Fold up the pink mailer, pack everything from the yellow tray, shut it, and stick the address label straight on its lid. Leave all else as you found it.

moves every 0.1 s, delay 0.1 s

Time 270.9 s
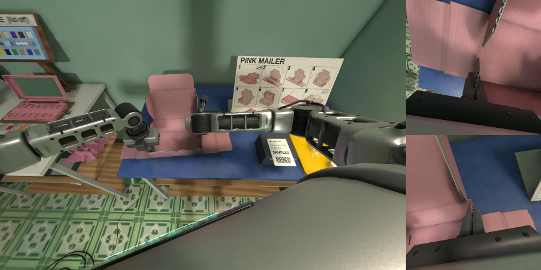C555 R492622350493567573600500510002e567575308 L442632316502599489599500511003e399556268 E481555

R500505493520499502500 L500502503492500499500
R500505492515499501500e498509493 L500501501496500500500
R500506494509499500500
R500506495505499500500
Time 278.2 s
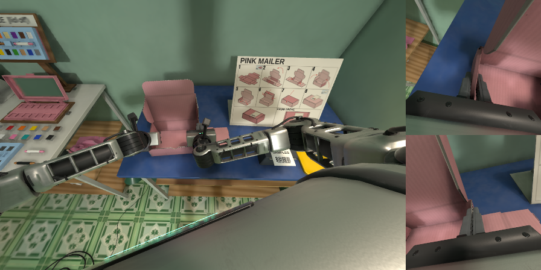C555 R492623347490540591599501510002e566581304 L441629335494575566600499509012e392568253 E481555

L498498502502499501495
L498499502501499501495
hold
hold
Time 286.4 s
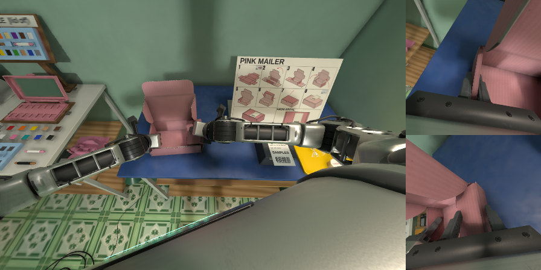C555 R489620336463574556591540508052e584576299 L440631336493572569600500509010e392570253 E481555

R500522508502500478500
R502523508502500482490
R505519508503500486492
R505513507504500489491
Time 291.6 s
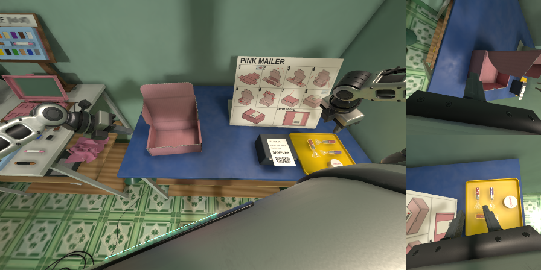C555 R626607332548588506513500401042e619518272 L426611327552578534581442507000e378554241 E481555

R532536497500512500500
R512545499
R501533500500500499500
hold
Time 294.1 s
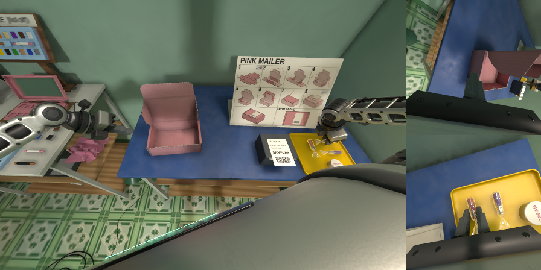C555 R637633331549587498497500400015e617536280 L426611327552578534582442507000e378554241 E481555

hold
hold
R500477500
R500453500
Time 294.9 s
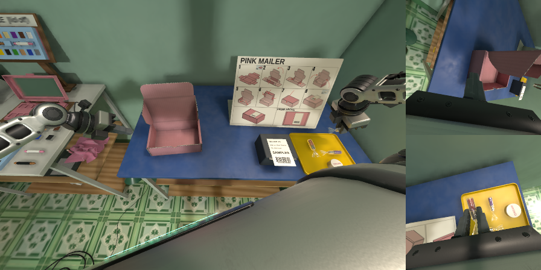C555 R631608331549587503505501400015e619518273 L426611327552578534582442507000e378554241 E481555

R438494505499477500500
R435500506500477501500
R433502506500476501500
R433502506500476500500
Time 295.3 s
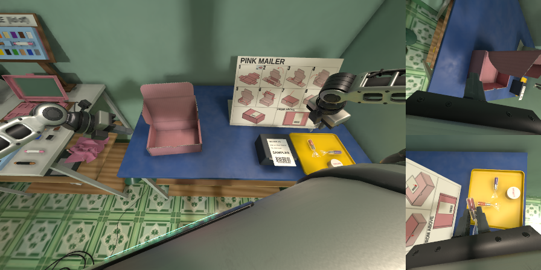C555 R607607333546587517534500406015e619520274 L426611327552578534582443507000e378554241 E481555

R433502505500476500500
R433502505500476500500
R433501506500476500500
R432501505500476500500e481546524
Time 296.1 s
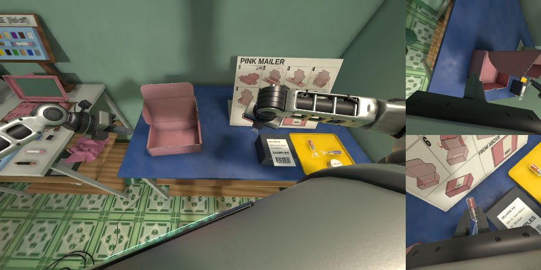C555 R549608336524587543588500452015e607554291 L426611327552578534582443507000e378555241 E481555

R433501487500475501500e463530521
R434501483500475501500e460526519
R435502482500476500500e457524518
R435503483500479500500e453521517
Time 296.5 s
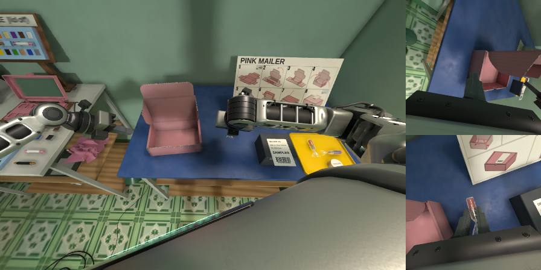C555 R517608329505587548600500491015e586570302 L426611327552578534582443507000e378554241 E481555

R435504490500484500500
R435504499500490500500
R435506506500495501500
R436508510
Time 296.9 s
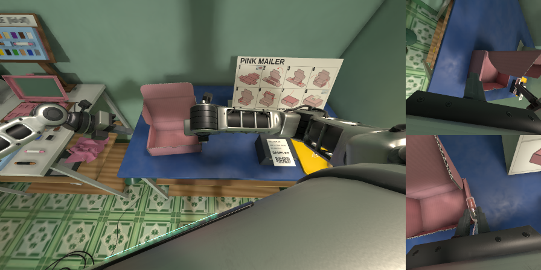C555 R492610327497587548600499508015e568576307 L426611327552578534582443507000e378554241 E481555

R441514511e445502504
R450521511
R470534509
R489545506
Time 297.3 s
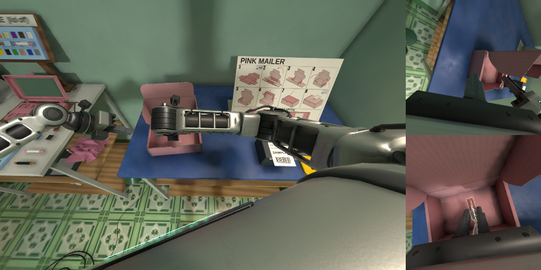C555 R469617332496587549600499508015e544578309 L426611327552578534582443507000e378554240 E481555

R500541503
R502529501
R501517501
R501509501500500500512
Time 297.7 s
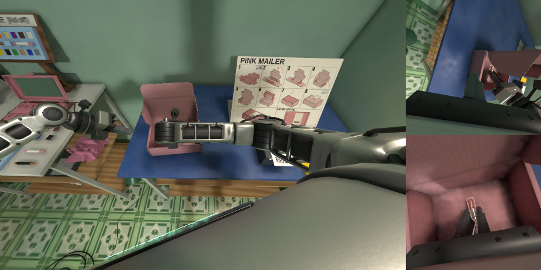C555 R467632333496587548600500508015e542582305 L426611327552578534582443507000e378554241 E481555

hold
hold
hold
hold
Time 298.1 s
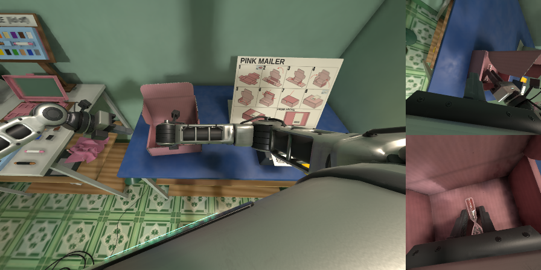C555 R468633333496587549600500508027e542583304 L426611327552578534582442507000e378554241 E481555

hold
R500480498e500492507
R500459496
R501449492
R507452488500500500505
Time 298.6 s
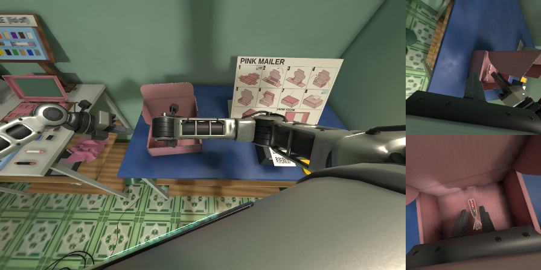C555 R468622331496587549600500509027e542580306 L426611327552578534581442507000e378554241 E481555

R525462488
R546475490500501499506e539495506
R561488492e555495501
R566495494499501499503e564494494
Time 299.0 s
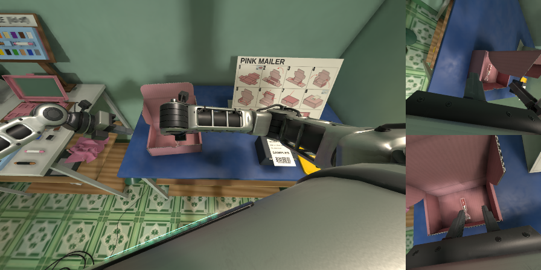C555 R484607326496587549600500508038e556577309 L426611327552578534581442507000e378554240 E481555

R568498498499504500500e566490488
R569498502500509500500e564486484
R569499508500516499500e558482483
R569500513500521499500
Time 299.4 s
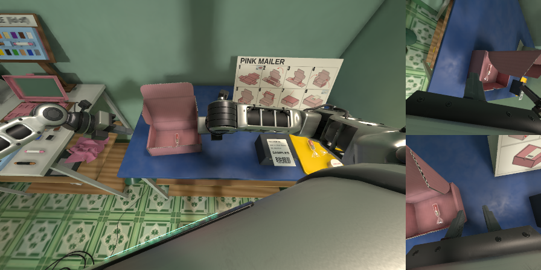C555 R510606326500587549600500499041e578573305 L426611327552578534581442507000e378554241 E481555

R568501516500524500500
R569500516500525500500
R569500514500526499500
R569500511500526499500
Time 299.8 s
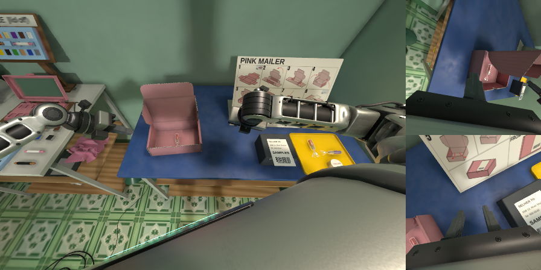C555 R543607334519588544592500460041e603559293 L426611327552578534581442507000e378554241 E481555

R569500505500526500500
R569499499500526500500
R569499492500525500500
R568499487500525500500
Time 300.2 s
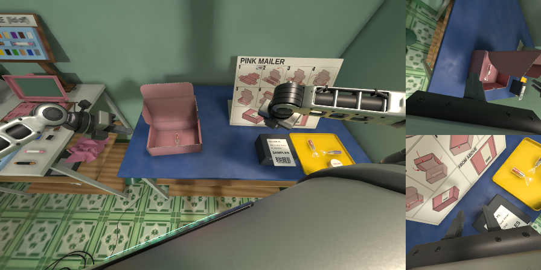C555 R569607335533588536574500432041e613546285 L426611327552578534581442507000e378554240 E481555

R568500484500525499500
R567500483500525499500e506450479
R567499483500524500500e502458479
R566499483500524500500
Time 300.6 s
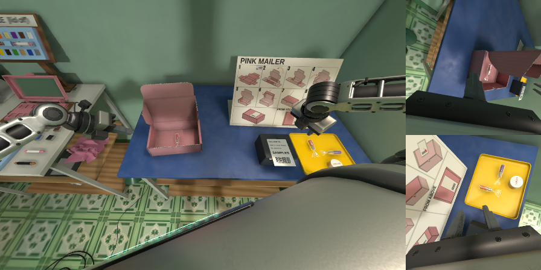C555 R598607328544587521544500410041e619523276 L426611327552578534581442507000e378555240 E481555

R566500482500525500500
R565501482500524500500
R559509484500522500500
R549521487500518500500
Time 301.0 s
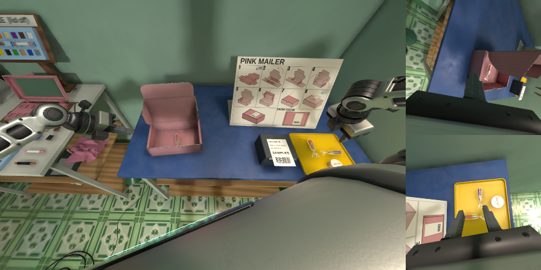C555 R626607321548588505510500400041e618510269 L426612327552578534581442507000e378555241 E481555

R529536492500511500500
R511544496
R501531499
R499511500500500499500
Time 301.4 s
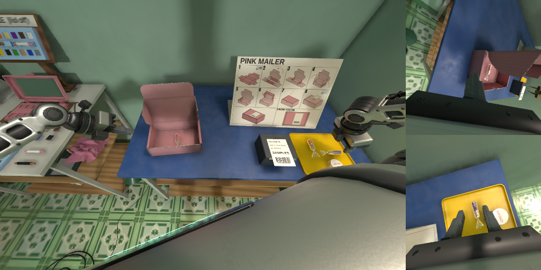C555 R637623317548588498496500400041e619517272 L426611327552578534582443507000e378554240 E481555

R499501500
hold
R500501500
R500507501500499500500
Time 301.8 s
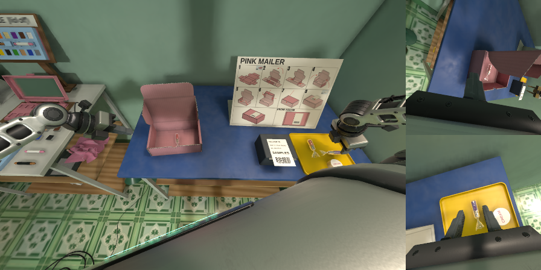C555 R636624318549587498495500400041e619520273 L426611327552578534582443507000e378555240 E481555

R500515502500498500500
R500521502
R500521501
R499515500
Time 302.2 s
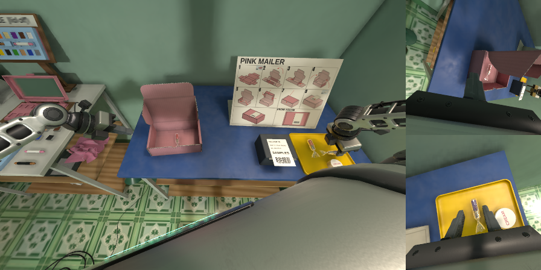C555 R636630318548587499497500400041e619524275 L426611327552578534582443507000e378555240 E481555

R500508500
R500503500
hold
hold
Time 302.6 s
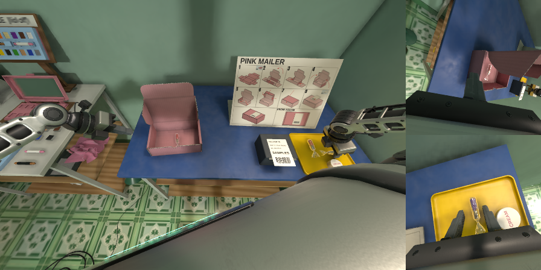C555 R636634318549587499497500400041e619528276 L426611327552578534581442507000e378555241 E481555

R500500500500500500460
hold
hold
hold
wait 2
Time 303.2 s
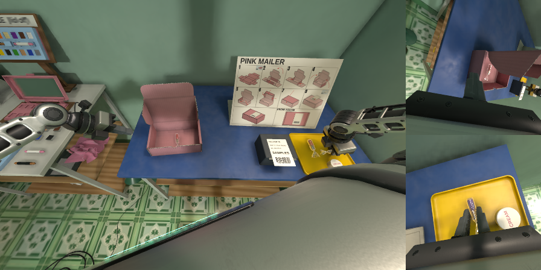C555 R636634318549587499497500400015e619528276 L426611327552578534581442507000e378555241 E481555

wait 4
R500475500
R499451500
R495440501500498500500
R486446503499495500500
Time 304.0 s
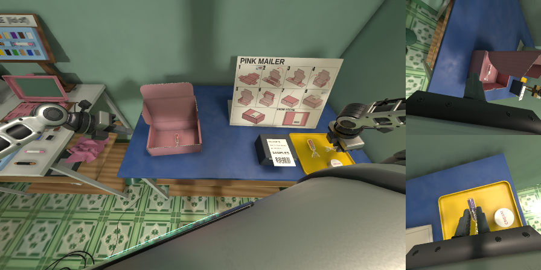C555 R636623318549587499497501400015e619520273 L426611327552578534582443507000e378555240 E481555

R466464509499488500500
R446483514499480500500
R436496517500476500500
R433501517500476501500
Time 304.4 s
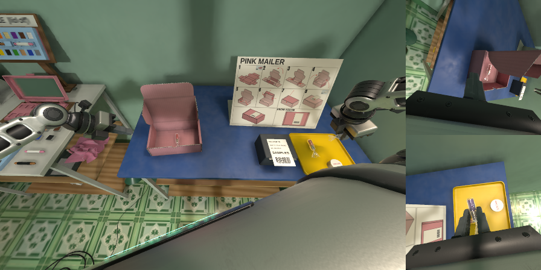C555 R623607322548587507515500401015e618510269 L426611327552578534581442507000e378555241 E481555

R432502517500476500500
R432502517500475500500
R432502517500475500500
R431501517500475500500
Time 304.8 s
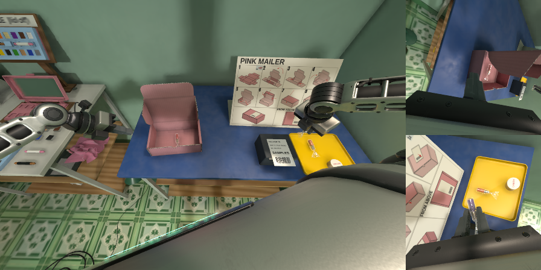C555 R594607329543587524549500413015e619523276 L426611327552578534582443507000e378554241 E481555

R431501514500475500500
R430502510500474501500
R430502505500474501500e473549525
R430501499500474500500e468543526
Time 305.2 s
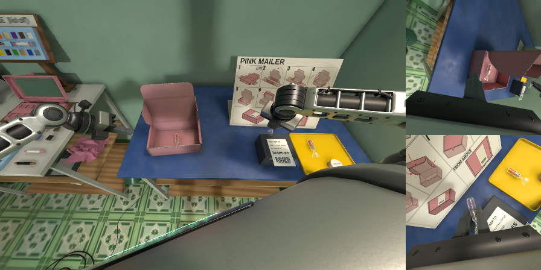C555 R564608334531588537578500437015e613547286 L426611327552578534582443507000e378554241 E481555

R430501493500474500500
R430502488500474500500
R431502484500475500500
R431501484500475501500
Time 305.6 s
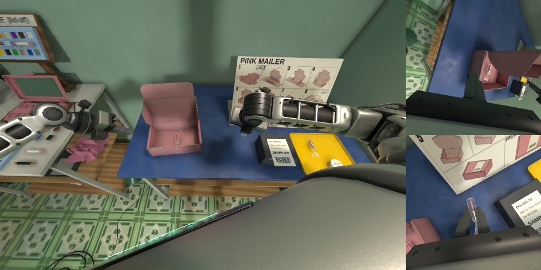C555 R534608332515588546596499471015e597565296 L426611327552578534582443507000e378554241 E481555

R431502488500478501500e451522520
R431504493500482500500e446517520
R432506502500489500500e441514517
R434508509500494501500e440511512
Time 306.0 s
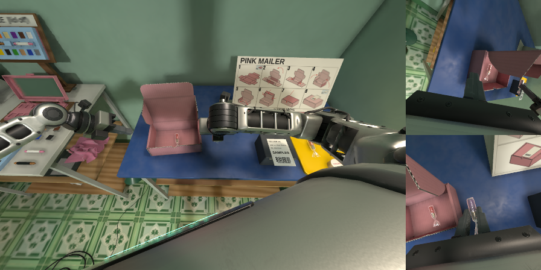C555 R504609327499587549600499503015e575575304 L426611327552578534582443507000e378554241 E481555

R439514514e444508507
R447523514e452506502
R468536511
R488546507
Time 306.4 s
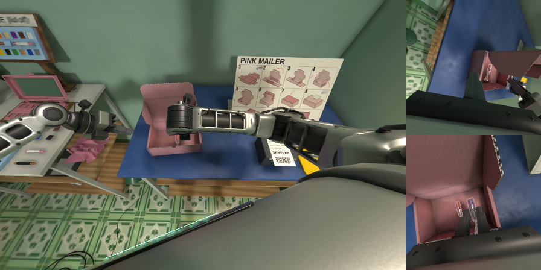C555 R478615331497587548600499508015e551579308 L426611327552578534582443507000e378554241 E481555

R500541504
R502529501
R502517500
R502509500500500500512
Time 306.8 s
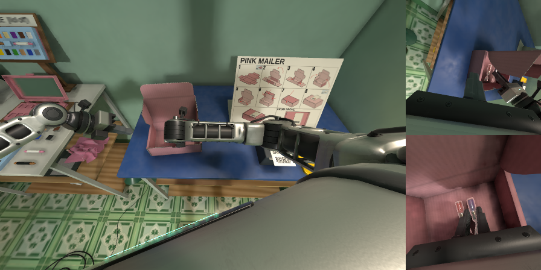C555 R475631333496587548600500508015e549583304 L426611327552578534582443507000e378554240 E481555

R501504500
hold
hold
hold
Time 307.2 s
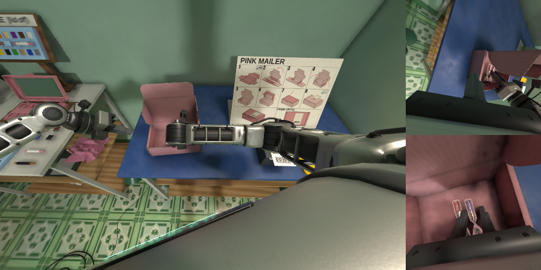C555 R475633333496587549600500508027e549584303 L426611327552578534582443507000e378554241 E481555

hold
R500479499e500493507
R501458497e499487512
R502447492
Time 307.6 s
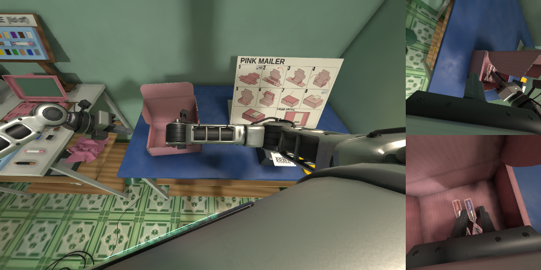C555 R475630333496587548600500508027e550583304 L426611327552578534581442507000e378554240 E481555

R507450486499500500516
R528462486
R551477489500501499531
R565489492500502499500e561491495
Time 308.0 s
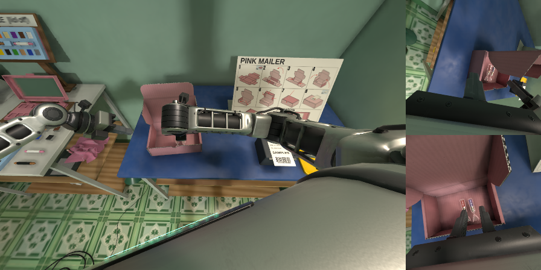C555 R480610328495588548600501509027e553579308 L426611327552578534581442507000e378554241 E481555

R569495496500503500535
R570498505500506500500
R570500513500508499500
R569500519500511499500
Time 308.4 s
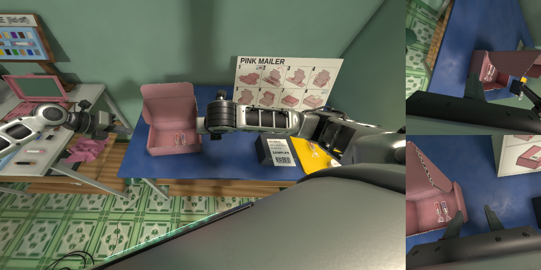C555 R508607327497587549600501504062e580573303 L426611327552578534581442507000e378554241 E481555

R568500522500512500500e555459476
R568500521500513500500e549454474
R569499517500513500500e543450471
R570499507500513500500e537444468
